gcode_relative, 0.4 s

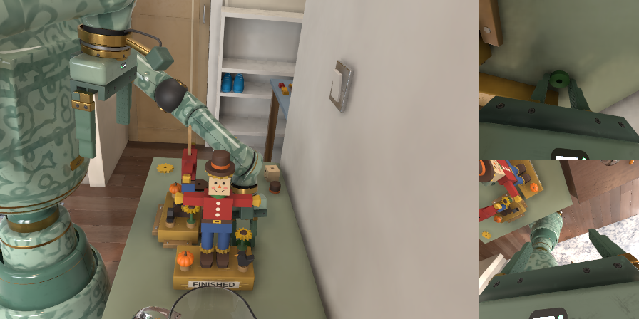R 361 -243 394, -9 0 -100, 0 -100 0, 110. L 578 -16 15, 10 -28 -96, 95 30 1, 37. Base. Camera 604 -717 635, -7 88 -48, 99 12 8

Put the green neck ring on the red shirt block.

T2 G91 G1 X-0.1 Y-0.1 Z6.6 A-0.2 B0.1 C-0.1 S29.9
